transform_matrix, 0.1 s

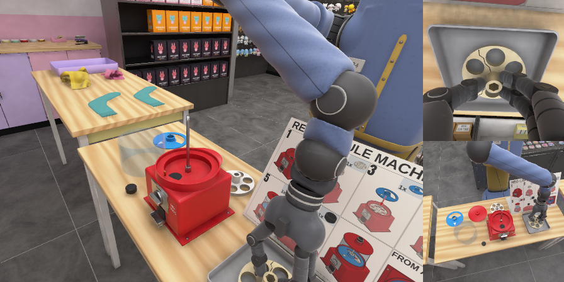R 755 216 785, 25 4 -97, -12 99 1, 20, tips 0 -24 176, 15 18 178, -15 19 178. Camera 1028 379 1243, -50 -72 -48, -84 55 4
matrix: -0.962 -0.121 0.245 0.755 -0.114 0.993 0.043 0.216 -0.248 0.014 -0.969 0.785; gripper: 0.020; thumb: 0.000 -0.024 0.176; index: 0.015 0.018 0.178; middle: -0.015 0.019 0.178

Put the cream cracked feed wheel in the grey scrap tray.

matrix: -0.962 -0.121 0.245 0.755 -0.114 0.993 0.043 0.217 -0.249 0.014 -0.968 0.791; gripper: 0.030; thumb: 0.000 -0.031 0.176; index: 0.015 0.029 0.178; middle: -0.015 0.029 0.178
